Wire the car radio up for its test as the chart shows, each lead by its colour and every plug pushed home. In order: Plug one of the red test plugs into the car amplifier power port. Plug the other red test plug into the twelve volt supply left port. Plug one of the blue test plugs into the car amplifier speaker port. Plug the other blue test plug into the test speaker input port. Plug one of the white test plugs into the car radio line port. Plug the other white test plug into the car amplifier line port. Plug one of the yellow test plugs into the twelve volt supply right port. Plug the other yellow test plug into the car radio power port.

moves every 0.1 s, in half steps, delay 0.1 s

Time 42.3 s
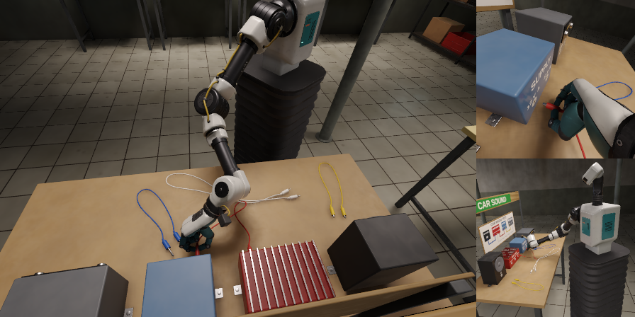C548 R474672311506590457401500486000t518535606i519555608m507545563r490543556l478542551e480610414

R502496502t501510495i502489493m500501499
Rt501510495l500500499
Rl500499500
hold
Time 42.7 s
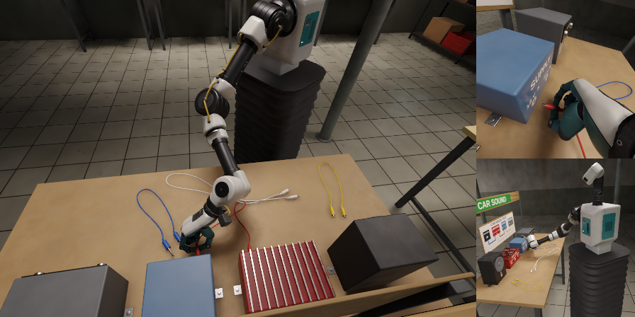C548 R474672312506590457401500486002t518534607i522555608m507546562r490543555l478543550e480611414

hold
hold
Rt503511494i498489493m500500501r500500501
R504496502
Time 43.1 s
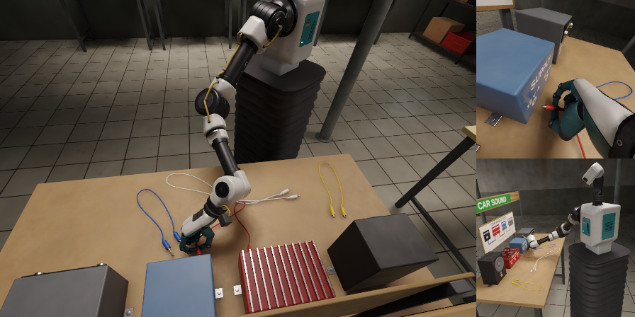C548 R474672312506590457401500486001t517534607i523554608m507546562r490543555l477542550e480611414

hold
hold
hold
hold
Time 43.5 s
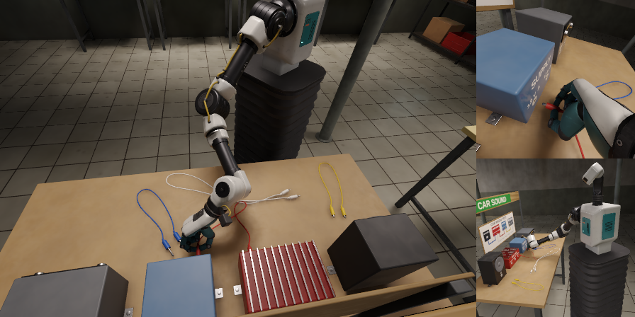C548 R474672312506590457401500486002t518534607i519555608m507546563r490543556l477542550e481611414

R504498492500508500500
R506498482500516500500
R508496480500514500500
R506496486
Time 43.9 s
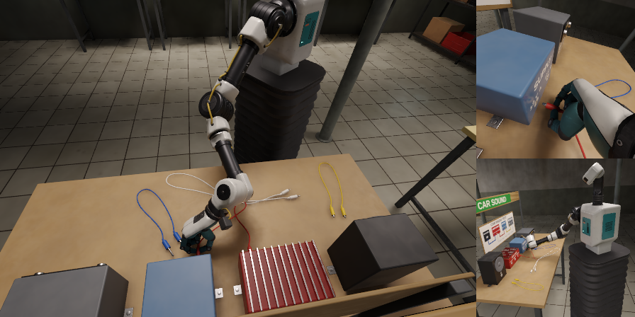C548 R475672310504590457400500491002t518534607i519555608m507546563r490543556l477542550e486613411

R504496490
R502496494
R502494496
R502494494t503512494
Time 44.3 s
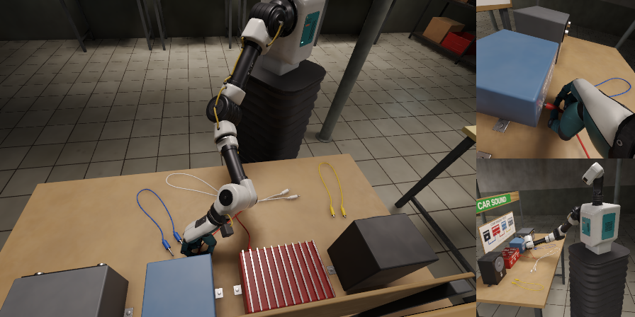C548 R476672307503590457400500494001t518534606i519555608m507546563r490543556l477542550e491614409

R504492492t503514492i502487491
R504490490t503517491i503485490
Rt503519489i503483488
R502490492t504521487i504481486
